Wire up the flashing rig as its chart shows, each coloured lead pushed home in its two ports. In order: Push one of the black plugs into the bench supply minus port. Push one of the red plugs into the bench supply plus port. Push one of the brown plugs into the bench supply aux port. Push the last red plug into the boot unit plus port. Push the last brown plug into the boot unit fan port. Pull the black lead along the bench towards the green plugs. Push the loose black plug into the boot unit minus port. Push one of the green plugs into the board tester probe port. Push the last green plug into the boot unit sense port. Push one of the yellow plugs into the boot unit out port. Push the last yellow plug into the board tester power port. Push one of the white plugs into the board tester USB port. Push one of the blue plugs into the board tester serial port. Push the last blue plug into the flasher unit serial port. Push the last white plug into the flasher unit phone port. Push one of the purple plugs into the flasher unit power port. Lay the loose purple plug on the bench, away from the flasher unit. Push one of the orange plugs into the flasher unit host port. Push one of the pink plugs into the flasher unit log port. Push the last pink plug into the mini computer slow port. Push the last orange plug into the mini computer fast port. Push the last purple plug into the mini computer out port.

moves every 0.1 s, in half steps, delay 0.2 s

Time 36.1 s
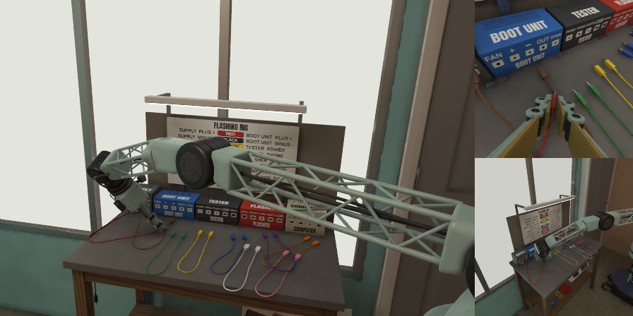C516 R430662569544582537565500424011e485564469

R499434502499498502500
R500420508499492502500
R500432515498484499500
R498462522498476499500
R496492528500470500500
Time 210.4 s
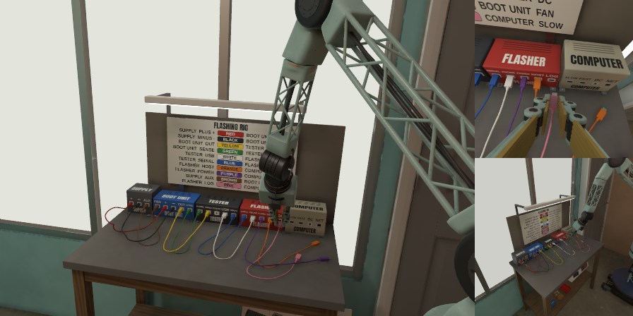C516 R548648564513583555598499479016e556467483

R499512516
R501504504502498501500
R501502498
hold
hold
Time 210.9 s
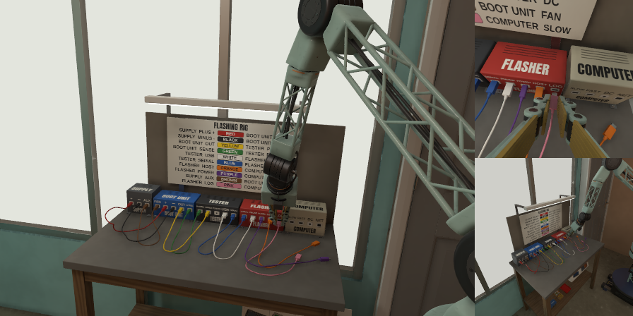C516 R548650569510582556598500482016e557470486

R501500502
R500500506
R502500509
R502500509
R502500509
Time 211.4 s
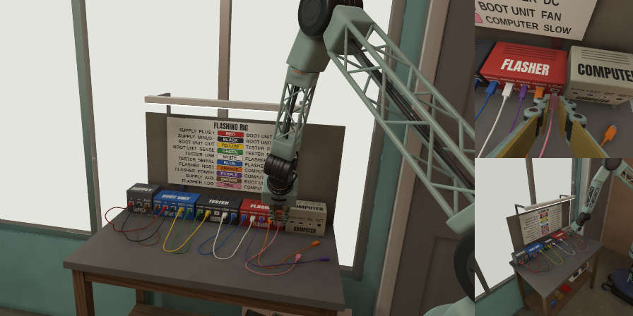C516 R548651570510582556598500482016e557470487

R502500507
R502500509
R502500515
R503500520
R504500522
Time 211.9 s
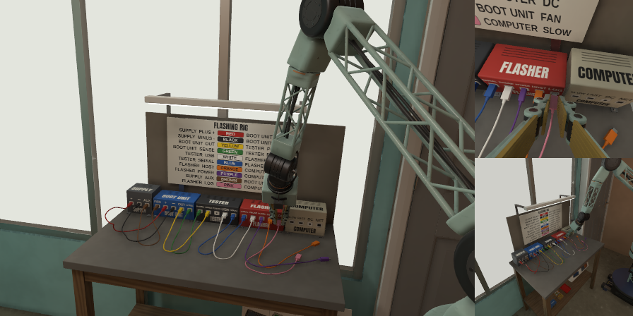C516 R548651572510583555598500482016e558470488

R504500522
hold
R502500509
R499500502
R500500500
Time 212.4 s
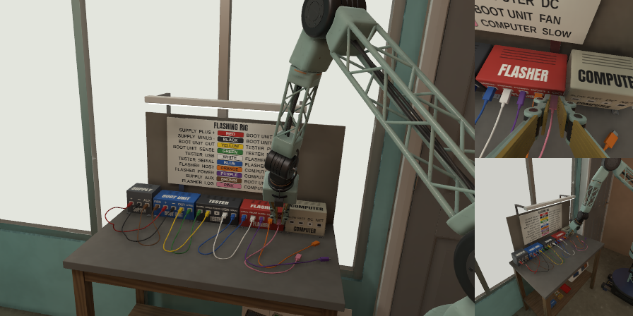C516 R549651573509583555598501482016e559470488

hold
hold
R500500500500500500500
hold
hold
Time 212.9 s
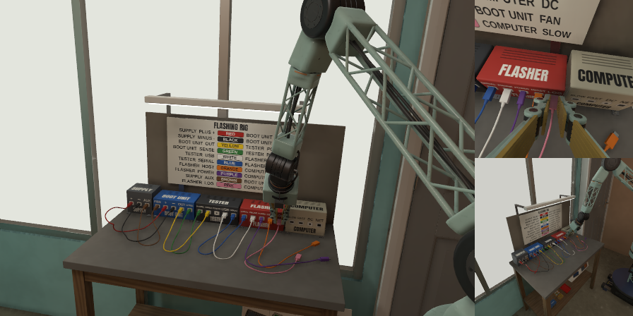C516 R549651573510583556598500482016e559471488

hold
hold
hold
hold
hold
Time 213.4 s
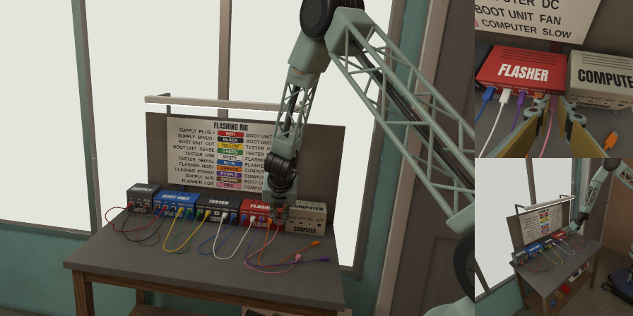C516 R549651573511583555598500481016e558471488

hold
hold
R500500500502500501500
R500500500
hold
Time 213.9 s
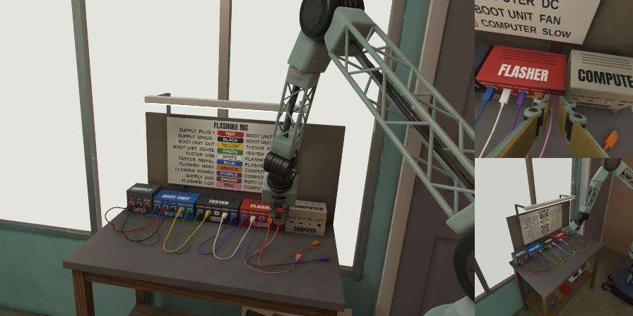C516 R549651573510582557598501482016e558471488

hold
hold
hold
R500500500496502499510
hold
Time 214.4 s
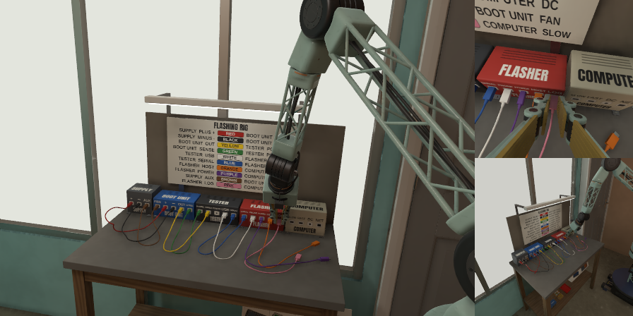C516 R549651573511583555598500482016e559471488

hold
hold
R501486496
R502464486502502501500
R509460463502508501500
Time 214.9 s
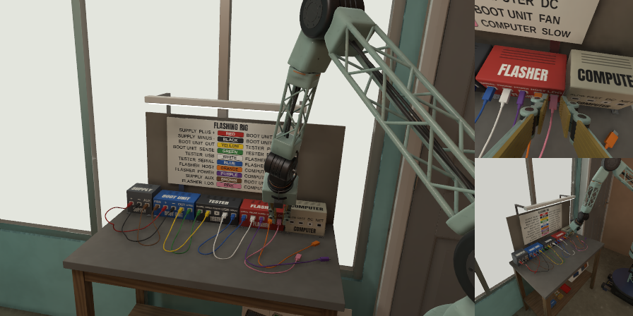C516 R549650573510582556598500481026e559470488

R517482434501514498500
R521500419499516498500
R521508410499518498500
R524508409499520498500
R523508411499520498500
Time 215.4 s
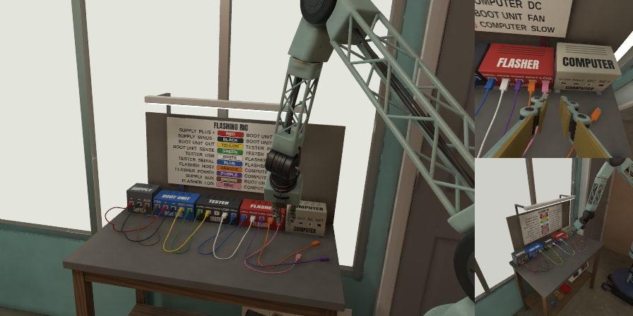C516 R553645555516582555596501471026e556462479

R525508413499520498500
R524510417497520497500
R521508427497518497500
R517506440497514497500
R512506460497510497500
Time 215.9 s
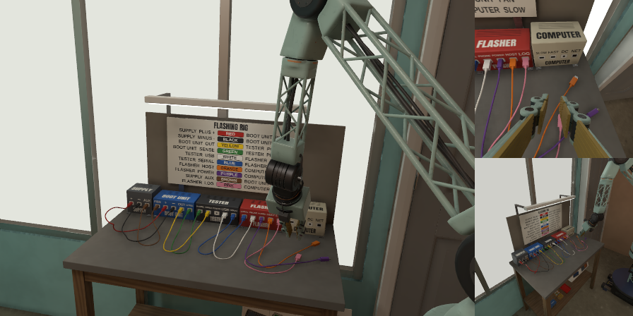C516 R559646533525582552589502455026e548461473

hold
R503504497
hold
hold
R502522499500494500500
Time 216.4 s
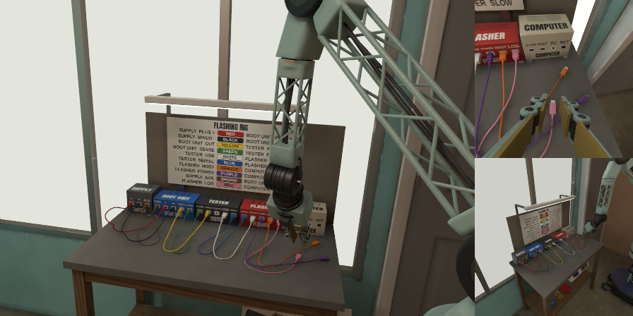C516 R560647528528582550587500451026e546461471

R504544499500488500500
R502554499500486500500
R501550498500490500500
R500540500
R502530501
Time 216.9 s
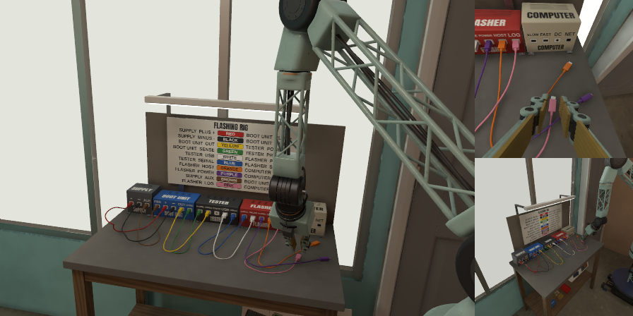C516 R561657527524582552591499459026e543470479

R501512498
R500504500
hold
hold
R500500500500498500474
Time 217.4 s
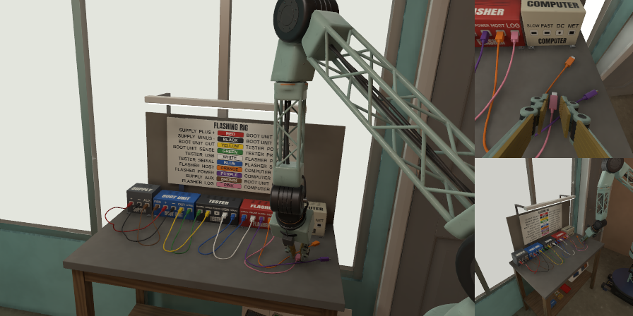C516 R561661527524582552591500459026e542474481

hold
hold
hold
hold
hold
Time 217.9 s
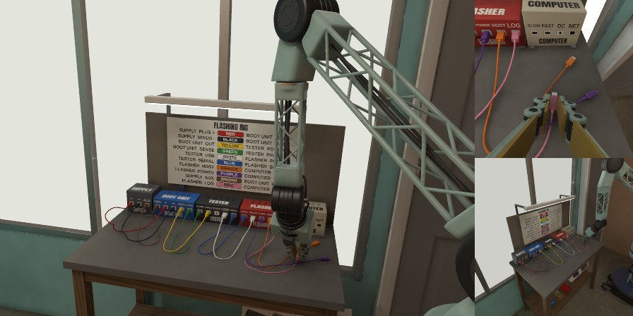C516 R561661527523582552592500460016e542474482

R500494515500498500500
R499482539500494500500
R500478566499490502500
R499480585499486502500
R496478593501482502500
R494470592501480502500
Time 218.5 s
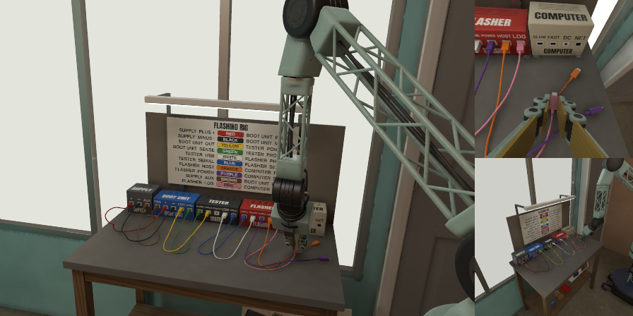C516 R561658540520582553594499466016e551471484

R496468588503480503500
R496472578503484503500
R499480562504488501500
R501492546
R504500530502496501500
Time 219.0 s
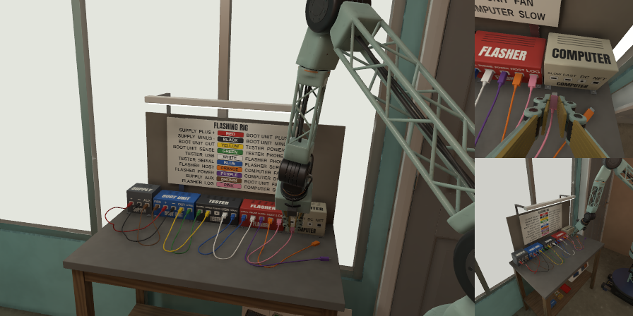C516 R560651562512582555598499480016e563467487

R501500513502498501500
R499498502
hold
hold
R499500502
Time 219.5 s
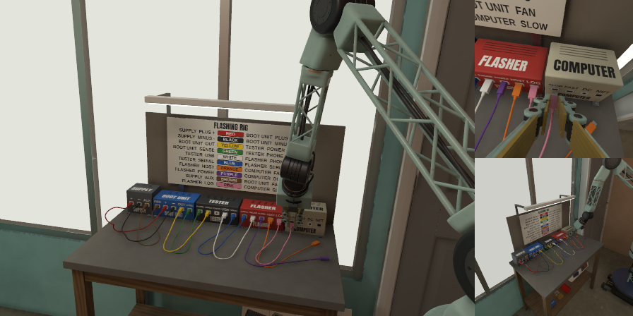C516 R560651566511582557598500482016e565468489

R500500506
R502500509
R502500509
R502500509
R502500509
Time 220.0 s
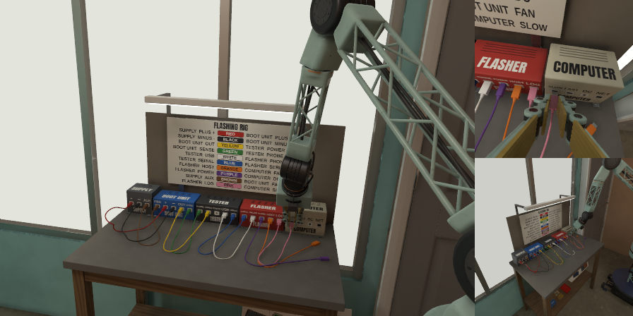C516 R560651568511582556598500482016e565468489

R503500511
R504500516
R505500520
R504500522
hold
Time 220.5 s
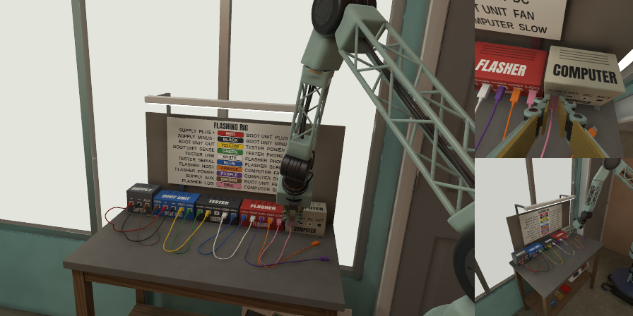C516 R561650570510583555598500482016e566468490

hold
R500500506
R500500500
R500500500502500499500
hold
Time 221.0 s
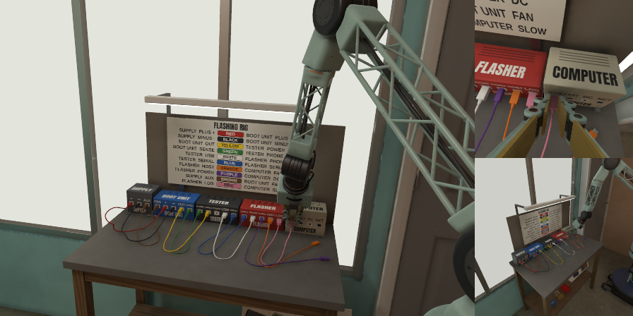C516 R561651571510582556598500482016e566469490

hold
R500500500
hold
hold
hold
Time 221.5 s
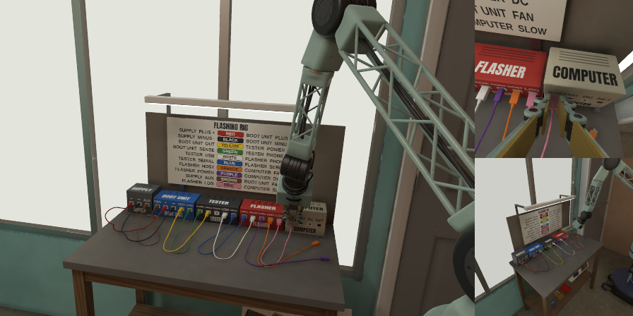C516 R561651571510581557598501482016e566469490

hold
R500500500502500501510
hold
hold
hold
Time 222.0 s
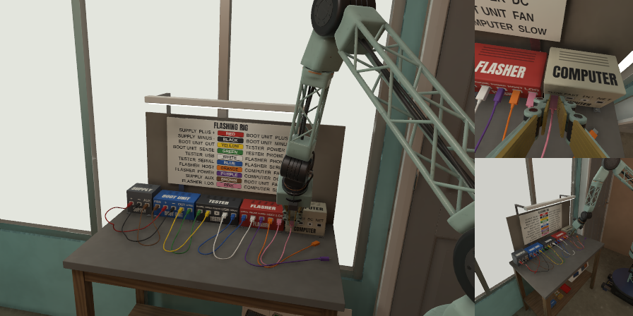C516 R561651571510581557598500482026e566469490

R501494498498502499500
R507472490498508499500
R516458482500516500500
R526472474500526500500
R533498472498532499500
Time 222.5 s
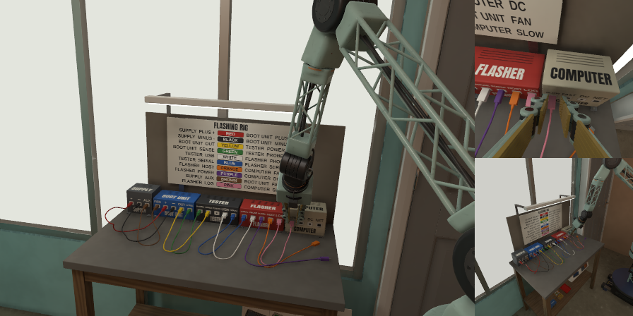C516 R563645569513582556597500476026e566465486

R535508471499536498500
R536506469499538498500
R534508468499538498500
R538508469499538498500
R536508469499536498500
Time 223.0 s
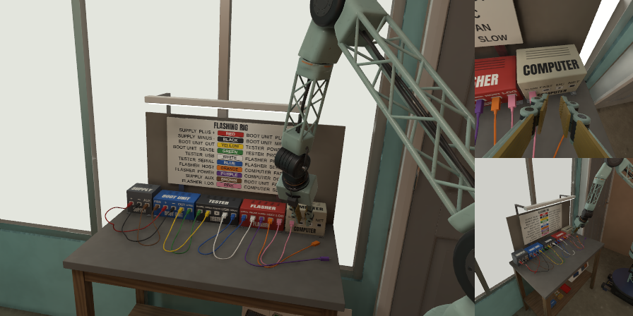C516 R572645561530582549584501446026e563464485

R533506472499534498500
R526506476499528498500
R520506483499520498500
R511504491499512498500
hold
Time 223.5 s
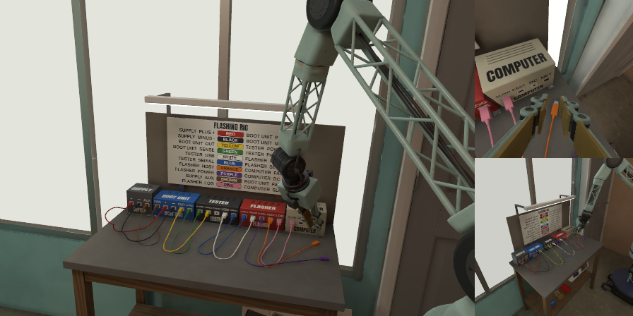C516 R580647554542582539567501426026e562466486

hold
R498524499501504498500
R498548499500506500500
R498558501500506500500
R500550500
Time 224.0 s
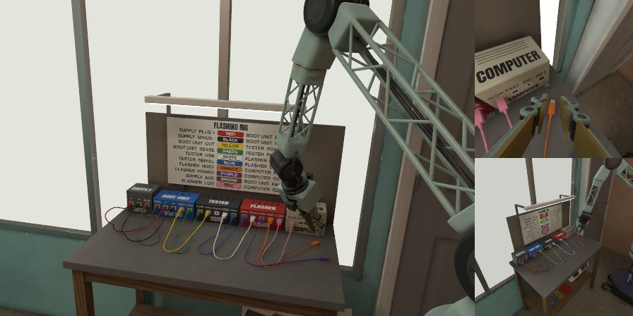C516 R580652554544582536564500423026e559471489

R496542499
R498530499500500500500
R501516498
hold
hold
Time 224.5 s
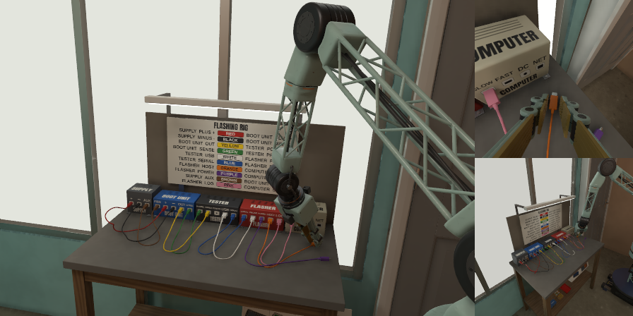C516 R580662554546582536562500421026e556480494

R500502500500500500490
R500502500500500500490
R500502500500500500490
hold
R500500500498500499483
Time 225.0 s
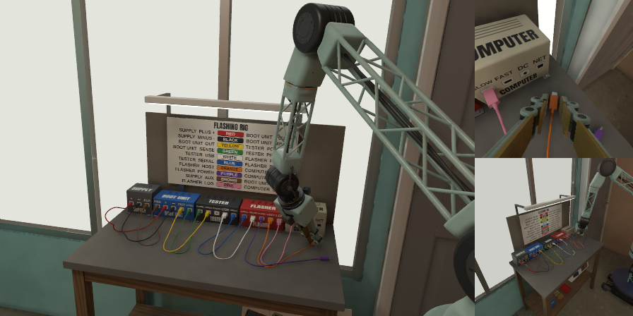C516 R580662553545582536562500421017e556480494

hold
hold
hold
R502496501
R502470501
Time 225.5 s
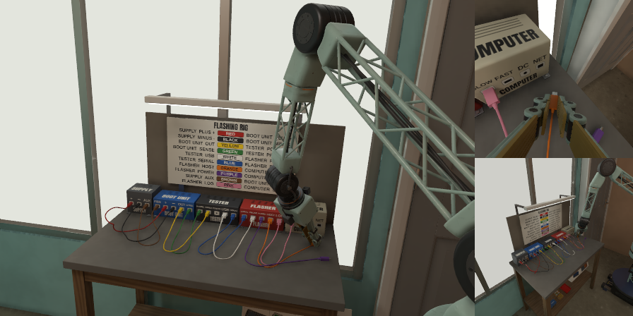C516 R580662553546582535562499422016e556480494

R500438500499498502500
R496422501499492502500
R492428506500486500500
R487456511501478498500
R484486512501470498500
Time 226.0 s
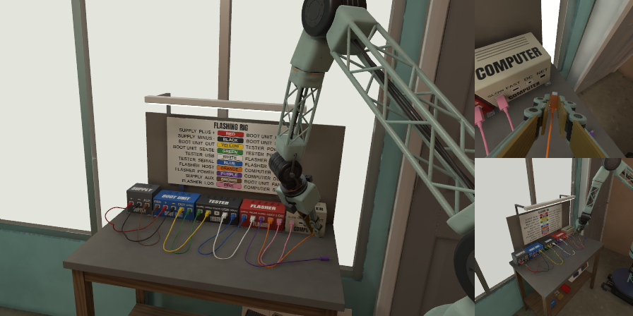C516 R579647554542582539567501426016e561467486

R482504513501466498500
R480504513500464500500
R480502513501464502500
R480502513501464502500
R480504511501464502500
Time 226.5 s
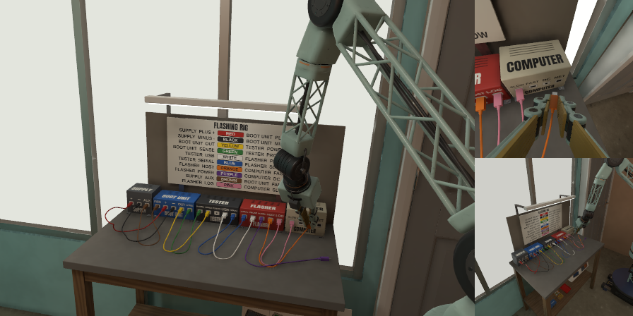C516 R574646558530581550587499450016e563464484

R482504513499466502500
R483508516499468502500
R486514521499472502500
R493522523501482502500
R500524523501492504500
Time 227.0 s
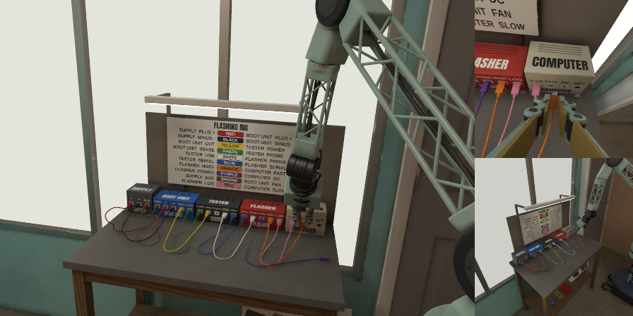C516 R569648562513582556598498480016e568465487

R502516515501496502500
hold
hold
hold
R501502504
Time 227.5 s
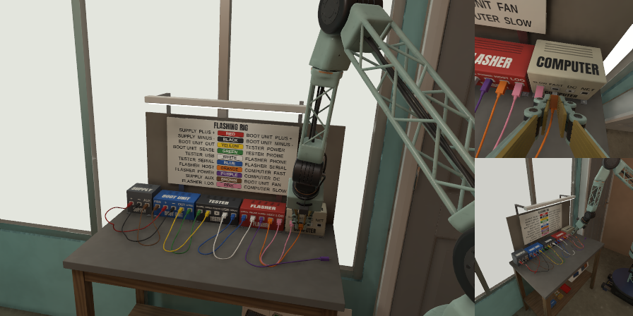C516 R569651565510581557598500482016e570468491

R502502509
R501500511
R502500509
R502500507
R502500509
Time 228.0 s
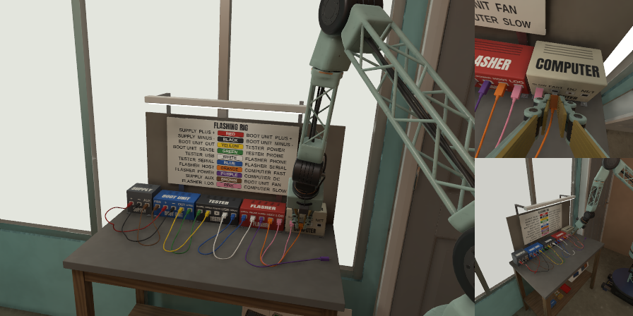C516 R569652567511581557598500482016e571468491

R501498513
R503500518500500500500
R505500520
R504500522
R503500520
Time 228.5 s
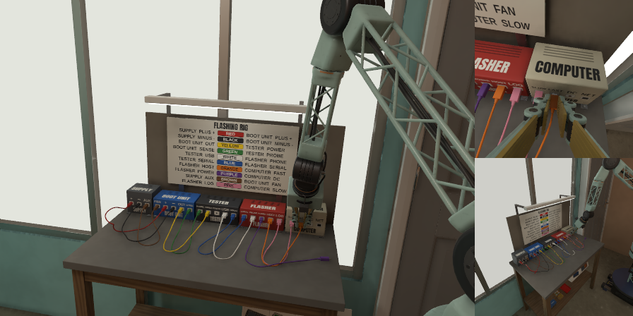C516 R570651569510582556598500483016e572468492

R502500513
R502500507
R501500502
R499500502
R501500502
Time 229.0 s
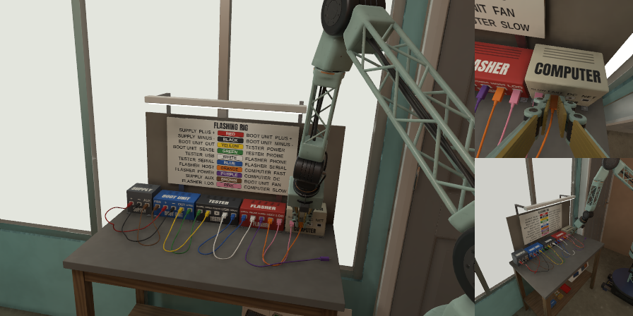C516 R570652569510582556598500483016e572468492

hold
hold
R500500500500500500500
hold
hold
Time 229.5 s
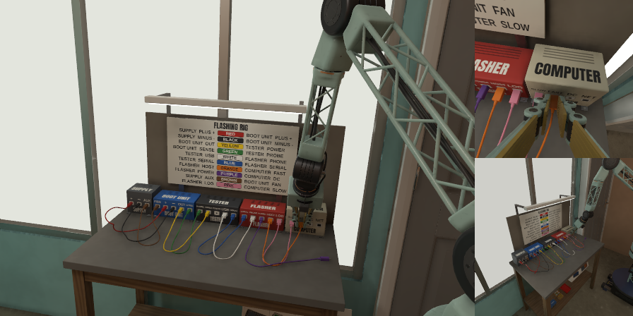C516 R570652569509582557598501483016e572468492

hold
hold
hold
hold
hold
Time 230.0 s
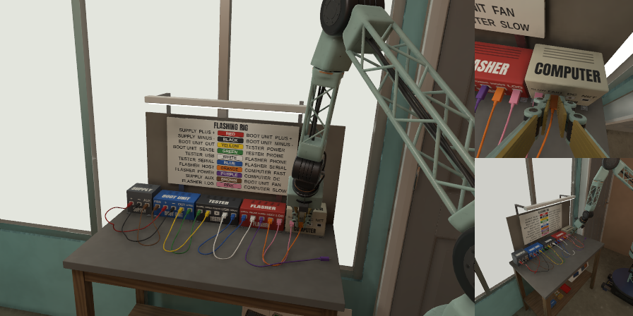C516 R570652569509581558599501483016e572469492

R500500500502500501500
hold
hold
hold
hold
